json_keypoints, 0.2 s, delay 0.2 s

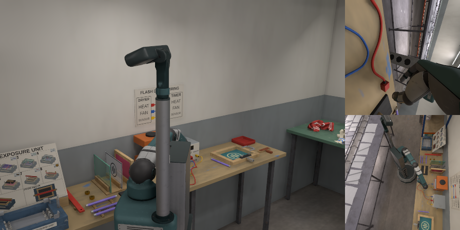R 3 -481 72, 66 42 -62, -64 75 -17, 20, tips 15 22 124, 16 72 125, 6 44 74. Base. Camera -243 1248 936, 13 -96 -26, -99 -14 1
{"arm": {"points": [-76.0, -532.2, 146.9, 16.0, -496.4, 75.7, -9.9, -466.3, 68.8], "thumb": [15.4, 22.3, 124.0], "index": [15.6, 71.6, 125.2], "middle": [6.1, 43.6, 74.0]}, "base": [0.0, 0.0, 0.000]}

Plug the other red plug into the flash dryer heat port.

{"arm": {"points": [-76.9, -533.2, 124.4, 15.1, -496.8, 53.6, -10.6, -466.8, 47.0], "thumb": [15.3, 22.1, 124.0], "index": [15.0, 71.3, 125.2], "middle": [6.1, 43.3, 73.7]}}
